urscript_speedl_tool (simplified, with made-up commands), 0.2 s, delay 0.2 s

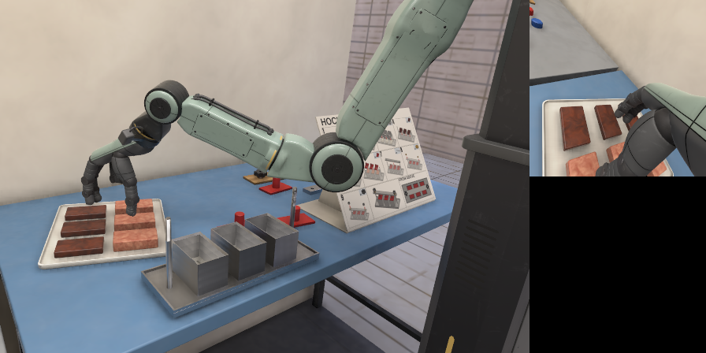R -306 356 785, -4 100 -5, -90 -1 43, 88, tips 20 4 149, 30 110 150, 8 112 150, -13 49 78. Base. Camera 448, 2 33 94, 100 -6 0

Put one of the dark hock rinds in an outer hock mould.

speedl(in_tool([-0.016, 0.113, 0.026, 0.10, 0.09, -1.02]), a=5)
rq_move(44)
set_thumb([0.000, 0.000, 0.000])
set_index([0.000, 0.000, 0.000])
set_middle([0.000, 0.000, 0.000])
set_ring([0.000, 0.000, 0.000])
set_base([0.000, 0.000, 0.00])
